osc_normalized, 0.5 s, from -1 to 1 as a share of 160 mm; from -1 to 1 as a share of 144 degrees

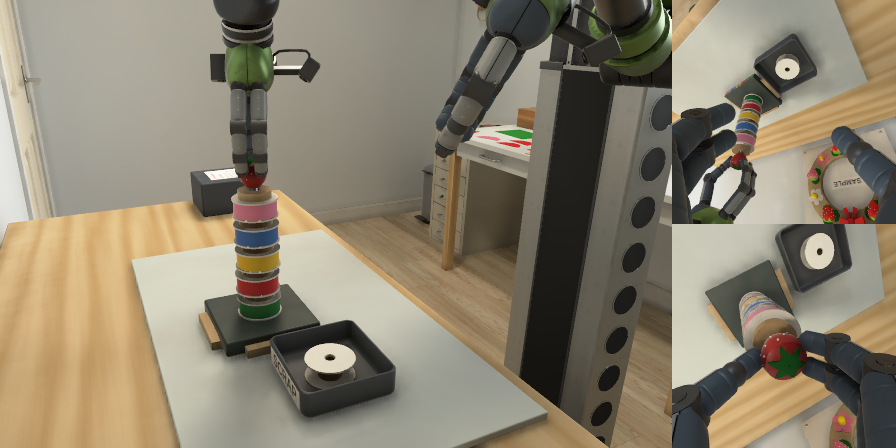R 631 128 229, 10 26 -96, 32 91 28, 26, tips 0 -24 145, 12 20 146, -12 20 146. L 501 352 299, 33 -29 -90, 65 76 0, 76, tips 0 47 145, 12 -46 147, -12 -46 147. Base. Camera 808 759 388, -39 -85 -34, -91 42 0

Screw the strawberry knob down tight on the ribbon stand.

[0.000, 0.003, -0.002, -0.002, 0.001, -0.427, 0.82, 0.000, 0.000, 0.000, 0.000, 0.000, 0.000, 0.000, 0.000, 0.000, 0.000, 0.002, -0.001, 0.000, 0.000, 0.000, -0.20, 0.000, 0.000, 0.000, 0.000, 0.000, 0.000, 0.000, 0.000, 0.000, 0.000, 0.000, 0.000]
